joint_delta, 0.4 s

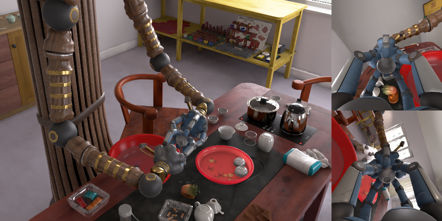R joints 90 16 -83 86 106 -97 -25, 532 -153 223, 1 100 0, 92 -1 38, 47, tips 0 -33 179, 33 0 179, 0 33 179, -33 0 179. L joints 64 23 -101 90 115 -54 17, 531 -139 222, -1 -100 0, -93 0 37, 48, tips 0 33 179, 36 0 179, 0 -35 179, -34 0 179. Torso joints 479. Base. Camera 955 -1294 1108, -34 78 -52, 91 41 2

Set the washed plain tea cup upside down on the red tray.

R499504504497504497499485t500504499i491500497m500493497r509500497 L510507491503507499502511t500507500i507500500m500493500r493500500 B500500500
